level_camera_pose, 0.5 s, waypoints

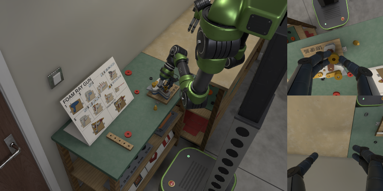R 352 984 1540, -14 97 22, -47 13 -87, 86, tips 0 -52 145, 12 52 147, -12 51 146. L 164 1168 1160, 1 100 0, -80 1 -60, 17, tips 0 16 145, 12 -18 146, -12 -18 146. Base. Camera 1281, 2 73 68, 100 -3 0
R588746635486597522453513413086t500500500i500500500m500500500 L541792540501600500420501440017t500500500i500500500m500500500 B500500500

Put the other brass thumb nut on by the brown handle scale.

R588746635486597522453513413087m500501500 L544793542501600501420502440002t500488495i500511496m500510497
